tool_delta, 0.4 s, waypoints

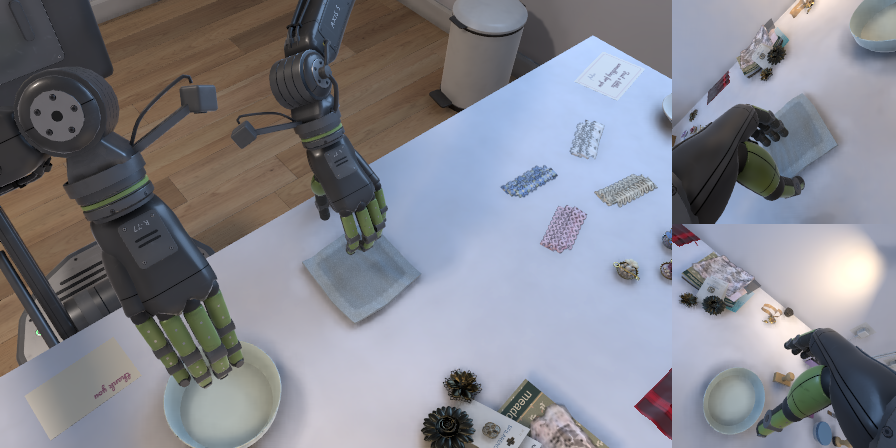R -137 505 288, 0 100 0, 61 0 -79, 96, tips 15 -12 123, 21 106 124, 4 106 125, -13 107 122, -28 104 102. L 1 683 532, 1 100 0, -58 0 82, 59, tips 15 -10 124, 21 -83 125, 4 -84 125, -12 -83 121, -27 -83 109. Camera 1484, 0 78 62, 100 1 0

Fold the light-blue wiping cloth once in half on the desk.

R500500500500500500500 L501501515500500500471t500484500i500512500m500514500r500512500l500511500
